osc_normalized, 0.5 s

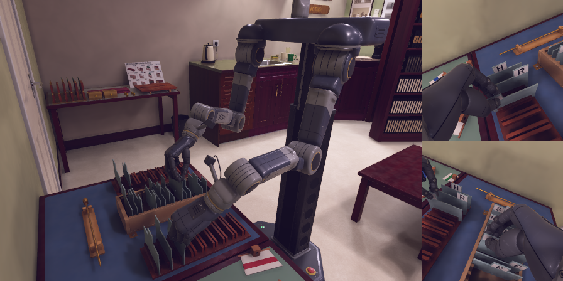R 542 43 138, 9 34 -94, 100 -3 8, 0, tips 15 40 124, 24 53 125, 6 54 125, -10 42 56, -22 41 51. L 629 245 96, 5 -34 -94, -100 1 -6, 0, tips 15 -39 124, 24 -52 126, 6 -52 125, -10 -40 62, -21 -39 56. Base. Camera 844 758 600, -47 -79 -39, -86 50 1

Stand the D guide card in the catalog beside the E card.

[-0.001, -0.004, -0.219, 0.000, 0.000, 0.000, 1.00, 0.000, 0.000, 0.000, 0.000, 0.000, 0.000, 0.000, 0.000, 0.000, 0.000, 0.000, 0.000, 0.000, 0.000, 0.000, 0.006, 0.006, 0.190, 0.000, 0.000, 0.000, 1.00, 0.000, -0.001, -0.006, 0.000, 0.000, 0.000, 0.000, 0.000, 0.000, 0.001, -0.005, -0.022, -0.006, -0.007, -0.018, 0.000, 0.000, 0.000]
